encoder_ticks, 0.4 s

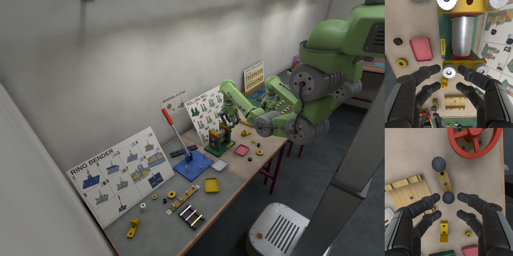R joints 13 -12 24 98 56 -142 -121, 411 -270 95, 0 1 -100, -96 27 0, 30, tips 18 -23 146, 18 23 146, -18 22 146, -18 -22 147. L joints -18 -6 58 56 140 133 -32, 499 24 164, 0 -15 -99, 100 -5 1, 30, tips 18 23 147, 18 -23 147, -18 -23 147, -18 22 147. Torso joints 831. Base. Camera -63 849 841, 61 -55 -58, -71 -71 -7
2193,1916,2321,3161,2686,430,666,30,18,-23,146,18,23,146,-18,22,146,-18,-22,147,1846,1982,2702,2688,3639,3561,1688,30,18,23,147,18,-23,147,-18,-23,147,-18,22,147,831,0,0,2048

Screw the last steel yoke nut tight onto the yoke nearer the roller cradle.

2193,1917,2320,3160,2686,430,665,29,18,-22,146,18,22,146,-18,22,146,-18,-22,146,1829,1967,2617,2837,3602,3528,2282,30,18,23,147,18,-23,147,-18,-23,147,-18,23,147,831,0,0,2048
